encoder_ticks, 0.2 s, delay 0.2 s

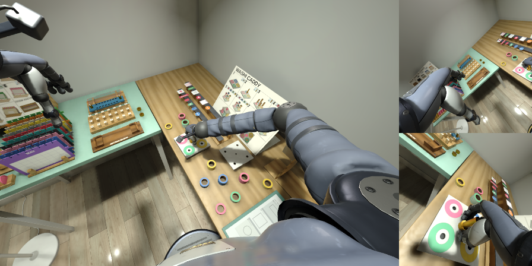R joints 64 33 -103 80 29 -43 75, 594 -154 37, -1 -1 -100, 99 12 -1, 29, tips 15 24 124, 24 69 125, 7 69 125, -10 40 66, -22 39 59. L joints 104 50 -72 122 77 -98 69, 474 173 496, 0 0 -100, -100 0 0, 96, tips 15 12 123, 21 -106 124, 4 -106 125, -13 -107 122, -28 -104 102. Torso joints 844. Base. Head -20 52. Camera 121 -26 728, 58 -21 -79, -34 -94 0
2773,2420,875,2960,2376,1560,2903,29,15,24,124,24,69,125,7,69,125,-10,40,66,-22,39,59,3227,2622,1231,3438,2929,938,2828,96,15,12,123,21,-106,124,4,-106,125,-13,-107,122,-28,-104,102,844,0,0,2048,1821,2640

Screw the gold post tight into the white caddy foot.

2918,2398,632,2889,2699,1898,2511,21,15,30,123,24,66,125,7,64,125,-10,40,66,-21,39,59,3226,2623,1231,3439,2929,939,2828,96,15,12,123,21,-106,124,4,-106,125,-13,-107,122,-28,-104,102,844,0,0,2048,1822,2640
